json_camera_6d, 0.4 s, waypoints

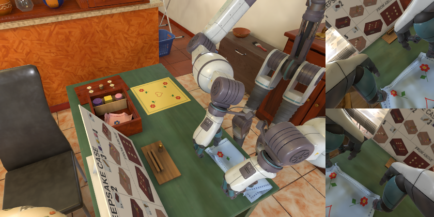R 178 156 797, 23 61 76, -80 56 -21, 33, tips 21 21 153, 22 94 155, 9 54 93. L 256 264 682, 26 65 71, 92 -40 4, 33, tips 22 -21 153, 22 -94 154, 9 -54 92. Base. Camera 695, 0 -74 -67
{"right": {"position": [0.178, 0.156, 0.797], "rotation": [0.555, 0.558, -0.617, -0.800, 0.560, -0.215], "gripper": 0.033, "thumb": [0.021, 0.021, 0.153], "index": [0.022, 0.094, 0.155], "middle": [0.009, 0.054, 0.093]}, "left": {"position": [0.256, 0.264, 0.682], "rotation": [-0.308, -0.644, 0.700, 0.916, -0.399, 0.036], "gripper": 0.033, "thumb": [0.022, -0.021, 0.153], "index": [0.022, -0.094, 0.154], "middle": [0.009, -0.054, 0.092]}, "base": [0.000, 0.000, 0.000]}

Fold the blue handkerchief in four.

{"right": {"position": [0.144, 0.107, 0.811], "rotation": [0.556, 0.551, -0.623, -0.831, 0.396, -0.391], "gripper": 0.033, "thumb": [0.021, 0.021, 0.153], "index": [0.021, 0.094, 0.155], "middle": [0.009, 0.054, 0.093]}, "left": {"position": [0.273, 0.254, 0.664], "rotation": [0.016, -0.666, 0.746, 0.997, -0.041, -0.058], "gripper": 0.033, "thumb": [0.022, -0.021, 0.153], "index": [0.021, -0.095, 0.154], "middle": [0.009, -0.054, 0.092]}, "base": [0.000, 0.000, 0.000]}
